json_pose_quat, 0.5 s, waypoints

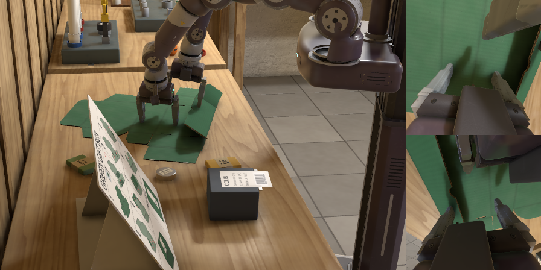R 488 -51 852, 13 0 -99, 99 3 13, 94. L 545 35 818, 0 -25 -97, -100 1 0, 93. Base. Camera 158 1745 1568, 13 -90 -42, -99 -16 2
{"right": {"position": [0.488, -0.051, 0.852], "rotation": [0.047, 0.696, 0.715, 0.048], "gripper": 0.094}, "left": {"position": [0.545, 0.035, 0.818], "rotation": [0.088, 0.698, -0.705, 0.090], "gripper": 0.093}, "base": [0.000, 0.000, 0.000]}

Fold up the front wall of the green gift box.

{"right": {"position": [0.451, -0.052, 0.888], "rotation": [0.056, 0.697, 0.713, 0.045]}, "left": {"position": [0.541, 0.034, 0.807], "rotation": [0.091, 0.698, -0.705, 0.091], "gripper": 0.094}}
